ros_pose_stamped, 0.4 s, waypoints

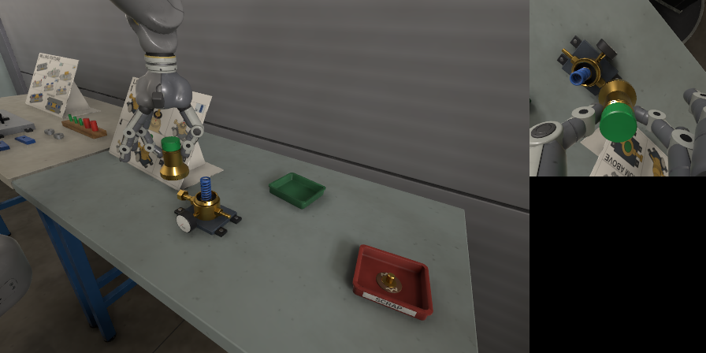R 462 -164 185, 0 1 -100, -36 93 1, 35, tips 0 -30 175, 30 96 175, 0 28 177, -30 96 175. Base. Camera -55 -491 441, 86 16 -49, 21 -98 5
pose: {position: {x: 0.4619, y: -0.1637, z: 0.1845}, orientation: {x: -0.181, y: 0.983, z: 0.004, w: 0.003}}
gripper: {position: 0.0352}
thumb: {thumb_x: 0.0000, thumb_y: -0.0301, thumb_z: 0.1751}
index: {index_x: 0.0303, index_y: 0.0964, index_z: 0.1752}
middle: {middle_x: 0.0000, middle_y: 0.0284, middle_z: 0.1774}
ring: {ring_x: -0.0303, ring_y: 0.0964, ring_z: 0.1751}
base: {forward: 0.0000, left: 0.0000, turn_left: 0.000}

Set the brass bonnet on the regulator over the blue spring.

pose: {position: {x: 0.4614, y: -0.2355, z: 0.2085}, orientation: {x: -0.344, y: 0.939, z: 0.002, w: 0.000}}
gripper: {position: 0.0203}
thumb: {thumb_x: 0.0000, thumb_y: -0.0001, thumb_z: 0.1627}
index: {index_x: 0.0303, index_y: 0.0954, index_z: 0.1753}
middle: {middle_x: 0.0000, middle_y: -0.0175, middle_z: 0.1538}
ring: {ring_x: -0.0303, ring_y: 0.0955, ring_z: 0.1753}
base: {forward: 0.0001, left: 0.0000, turn_left: -0.001}
